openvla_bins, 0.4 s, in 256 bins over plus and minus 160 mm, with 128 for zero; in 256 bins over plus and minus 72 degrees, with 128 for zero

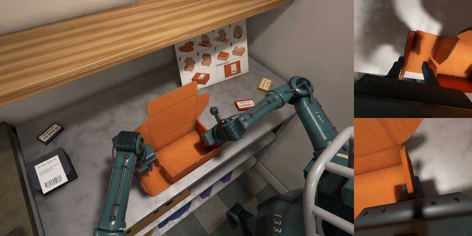R 116 77 869, -32 18 93, 82 -43 37, 9. L -120 189 714, 3 59 81, 82 -48 32, 49. Base. Camera 751, 4 -62 -79

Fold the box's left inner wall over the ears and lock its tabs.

128 128 128 128 128 128 0 129 133 135 125 125 131 59 128 128 128
